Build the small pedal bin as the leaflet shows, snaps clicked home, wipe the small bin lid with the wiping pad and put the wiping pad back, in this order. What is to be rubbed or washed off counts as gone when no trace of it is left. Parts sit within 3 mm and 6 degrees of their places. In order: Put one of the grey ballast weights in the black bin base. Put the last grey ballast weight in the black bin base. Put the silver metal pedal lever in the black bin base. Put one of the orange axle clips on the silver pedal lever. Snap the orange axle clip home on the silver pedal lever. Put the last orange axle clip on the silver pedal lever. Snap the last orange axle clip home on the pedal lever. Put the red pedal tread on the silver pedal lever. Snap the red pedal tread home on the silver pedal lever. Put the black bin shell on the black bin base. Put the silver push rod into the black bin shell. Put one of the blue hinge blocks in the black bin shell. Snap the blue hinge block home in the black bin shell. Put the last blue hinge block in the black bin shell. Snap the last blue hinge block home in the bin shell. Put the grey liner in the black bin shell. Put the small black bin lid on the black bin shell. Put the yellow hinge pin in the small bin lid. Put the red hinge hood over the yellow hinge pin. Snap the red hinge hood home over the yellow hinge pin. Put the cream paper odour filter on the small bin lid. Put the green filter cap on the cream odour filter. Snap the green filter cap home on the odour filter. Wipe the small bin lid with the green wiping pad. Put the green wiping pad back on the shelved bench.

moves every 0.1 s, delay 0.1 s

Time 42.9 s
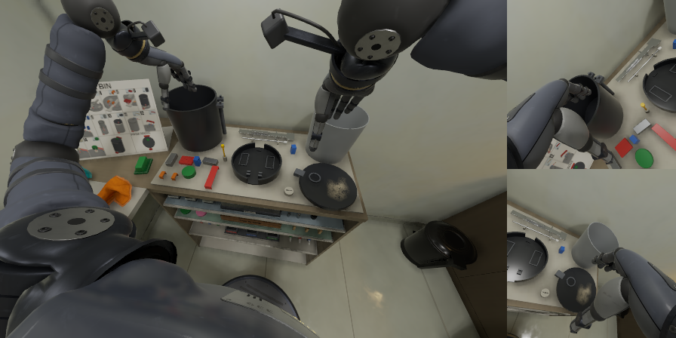C551 R535557321500600500542500591096t515488623i521606624m504606625r487607622l472604602e600515267 L447564368500600500459500409096t515512623i521394624m504394625r487393622l472396602e390570311

hold
B502500505
B507500519
B514500536
L498501502 B519501551
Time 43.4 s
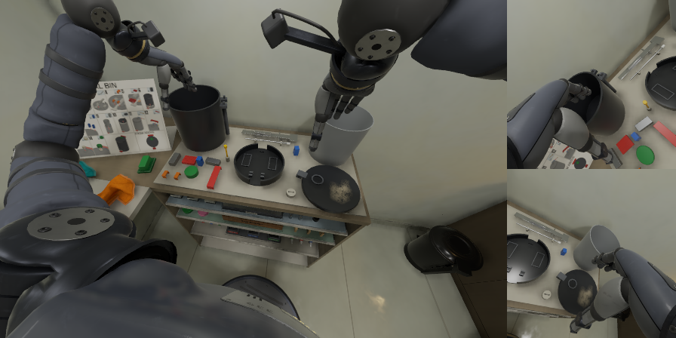C551 R535557321500600500542500591096t515488623i521606624m504606625r487607622l472604602e600515266 L447564368500600500459500409096t515512623i521394624m504394625r487393622l472396602e391570313

R498501503 B523501560
L498501501 B524501563
B523501560
B520501552
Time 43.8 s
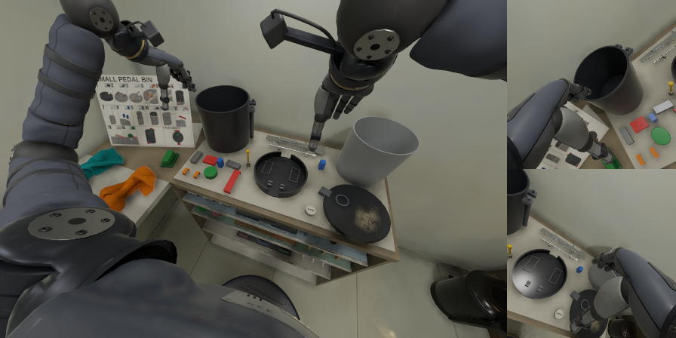C551 R535557321500600500542500591096t515488623i521606624m504606625r487607622l472604602e599515267 L447564368500600500459500409096t515512623i521394624m504394625r487393622l472396602e390570310

B515501537
B508500520
L502499498
R502499497
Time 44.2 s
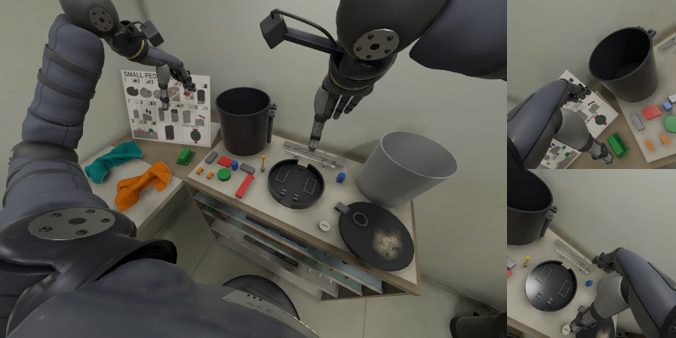C551 R535557321500600500542500591096t515488623i521606624m504606625r487607622l472604602e600514267 L447564368500600500459500409096t515512623i521394624m504394625r487393622l472396602e390570310

hold
hold
L500501502
hold
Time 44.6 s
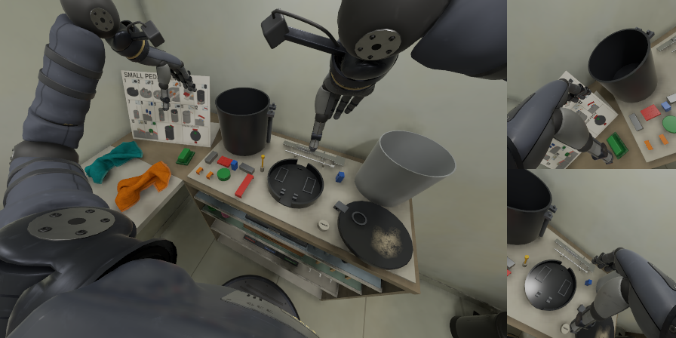C551 R535557321500600500541500591096t515488623i521606624m504606625r487607622l472604602e600515267 L447564368500600500459500409096t515512623i521394624m504394625r487393622l472396602e390570311

hold
hold
hold
Li499500500m500507500r500502500
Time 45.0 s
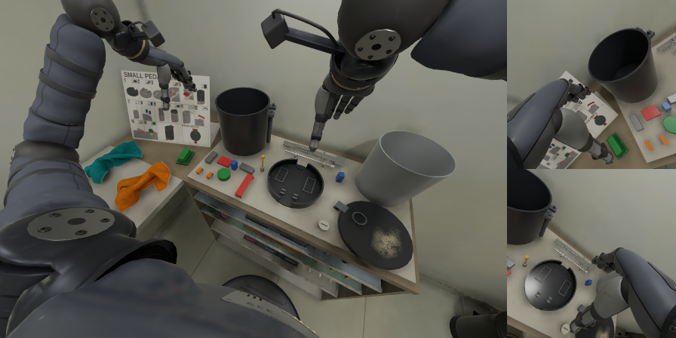C551 R535557321500600500542500591096t515488623i521606624m504606625r487607622l472604602e600515267 L447564368500600500459500409096t515512623i521394624m504394625r487393622l472396602e390570311

Li497500500m500533494r500520501l501508504
Li495500500m501556473r501552487l503537506
Li495500500m502552456r502563458l507561486
Lm502530460r502544447l507556457
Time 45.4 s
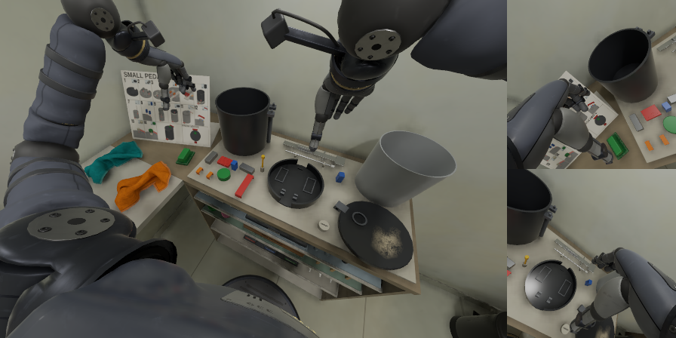C551 R535557321500600500542500591096t515488623i521606624m504606625r487607622l472604602e600515267 L447564368500600500459500409080t515512623i517395624m505439611r488430618l473418609e390570311

Lm501509477r502516459l505528452
Lm501503491r501502485l501504470
Lm500501494r500500498l500499493
Lm500500496r500500498l500500498
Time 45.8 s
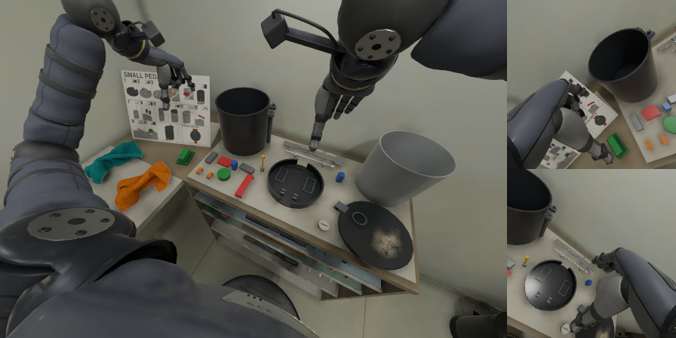C551 R535557321500600500542500591096t515488623i521606624m504606625r487607622l472604602e600515267 L447564368500600500459500409071t515512623i515395624m506457578r490460570l479461561e390570311

Lr500499497l500500498
Ll500500498
Lr500500498
hold
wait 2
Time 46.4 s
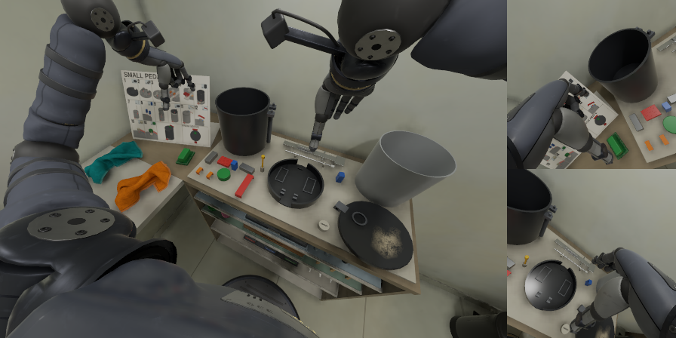C551 R535557321500600500542500591096t515488623i521606624m504606625r487607622l472604602e600515267 L447564368500600500459500409072t515512623i515395624m506457575r490460566l479461560e390570311

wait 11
R512503502500497500500 L503515501t500493502i500510502
R526507504500495500500 L506531502500501500500t500488502
R537510506500493500500 L508542503t500489501i500509501
R543512508500491500500 L509547504500501500500i500505500
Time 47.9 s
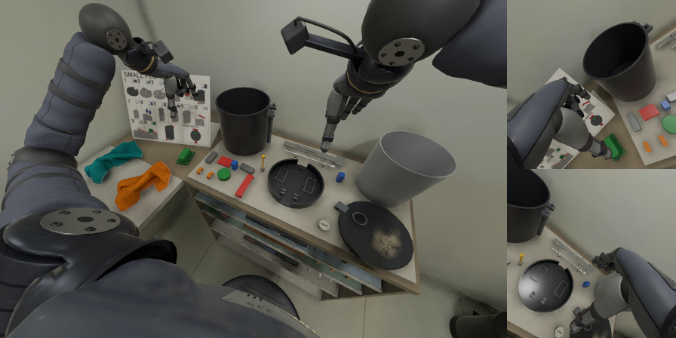C551 R543559322500600500537500593096t515488623i521606624m504606625r487607622l472604602e605517265 L449573369500600500458500409059t515504625i515403626m506457575r490460566l479461560e389572308

R546513508500491500500 L509550504500501500500i500504500
R546513508500491500500 L509551504500502500500i500501500
R545512508500491500500e526519472 L509551504t500492501i500509501m500500499r500500499l500500499
R543512508500491500500 L509551504501501500500t500498500i500501500m500500499r500500499l500500499
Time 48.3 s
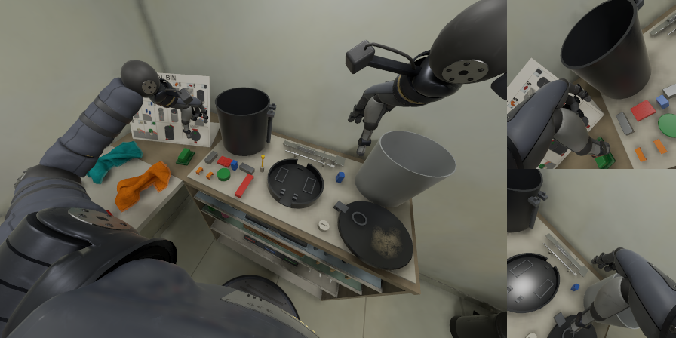C551 R562565326500600500523500597096t515488623i521606624m504606625r487607622l472604602e619528254 L453596370500600499456500410053t515500624i515408625m506457575r490460566l479461560e387581302

R535510506500493500500 L509551504501501500500t500492500i500507500
R525507504501495500500 L508550504500501500500t500502499i500497499m500500501r500500501l500500501
R513503503501497500500 L505542502m500500501r500500501l500500501
L502531501e505516492
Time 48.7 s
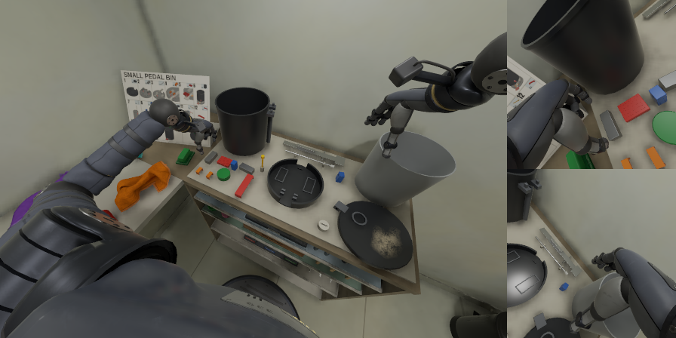C551 R576568328500600500513500599096t515488623i521606624m504606625r487607622l472604602e626535245 L457618372500600499454500411046t515495624i515412625m506457574r490460566l479461559e389592298

L500516500i500498500
hold
L500499500
hold
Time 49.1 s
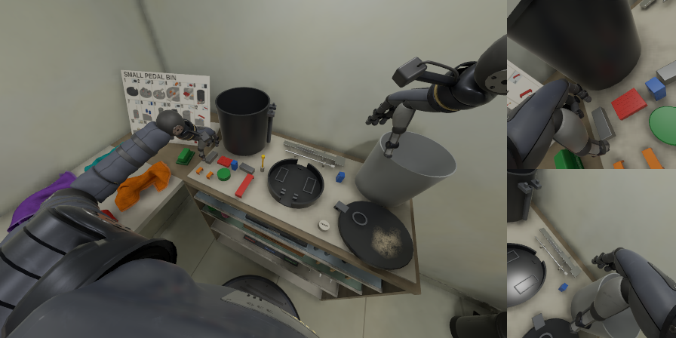C551 R577568328500600500513500599096t515488623i521606624m504606625r487607622l472604602e627535244 L457624372500600500454500411050t515498624i515409625m506457575r490460566l478461560e391596296

L500501500
L499509499500501500500
L497517499
L497517499
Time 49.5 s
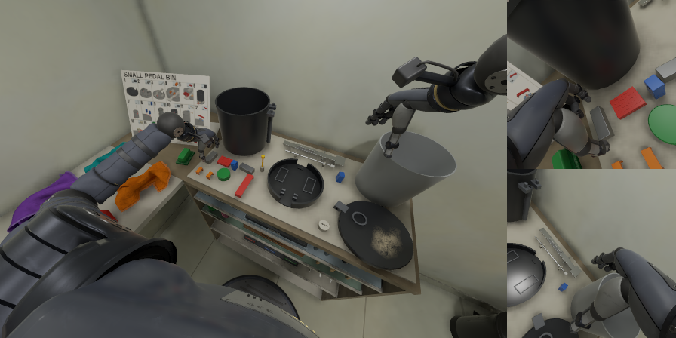C551 R577568328500600500513500599096t515488623i521606624m504606625r487607622l472604602e627535244 L457627372500600500454500411050t515498624i515409625m506457575r490460566l478461560e391596295

L499512500
L501506500
hold
hold
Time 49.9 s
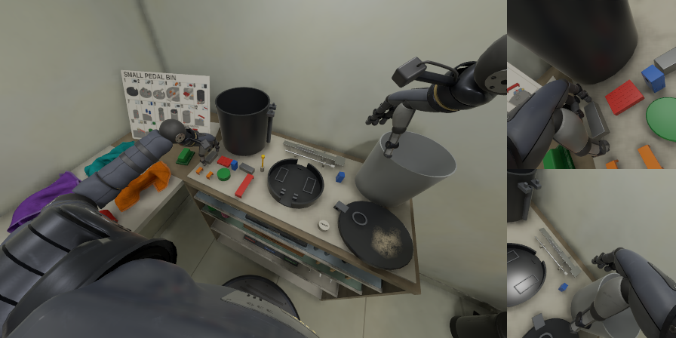C551 R577568328500600500513500599096t515488623i521606624m504606625r487607622l472604602e627535244 L456631372500600500454500411050t515498624i515409625m506457575r490460566l478461560e391598293

Lt500494500i500505500
Lt500493500i500506500
hold
Lt500494500i500506500
Lt500495500i500505500
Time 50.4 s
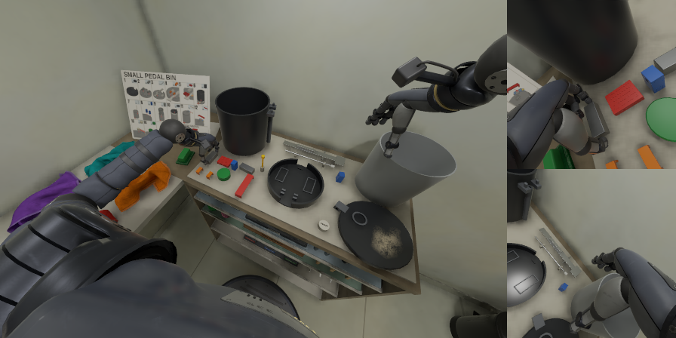C551 R577568328500600500513500599096t515488623i521606624m504606625r487607622l472604602e627535244 L456631372500600500454500411041t515492624i515414625m506457575r490460566l478461560e391598293

Lt500495500i500505500
Lt500497500
Lt500489499i501512499m500500497r500500498l501500498
Lt501480498i502521498r500500497
Lt501477497i502524497m500500497l501500497
Lt502476496i502524496m500500497r500500497l501500497
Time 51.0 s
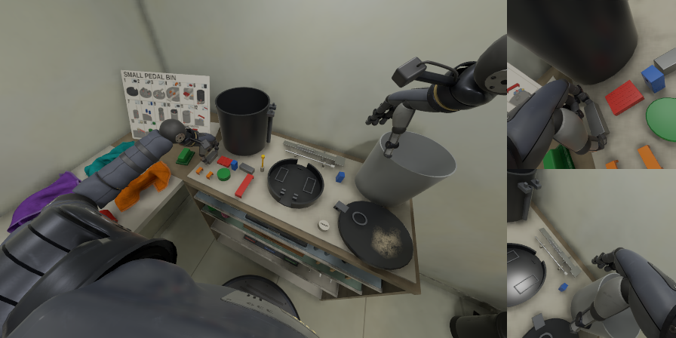C551 R577568328500600500513500599096t515488623i521606624m504606625r487607622l472604602e627535244 L456631372500600500454500411036t515488624i515418625m506456572r490460565l479461558e391598293

Lt502475496m500500497r500500497
L500499500m500500497r500500497l501500497
L500491500m500500497r500500497
L500482500
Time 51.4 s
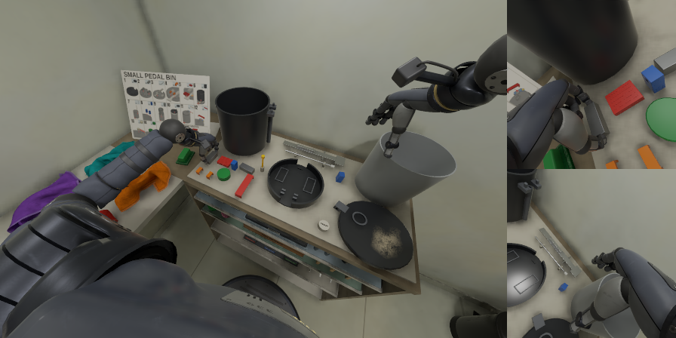C551 R577568328500600500513500599096t515488623i521606624m504606625r487607622l472604602e627535244 L456631372500600500454500411035t515488624i515419626m506456569r490460562l479461555e391598293

L500478500m500500497r500499497l500500498
L500481499
L500488499m500500497l500499498
hold
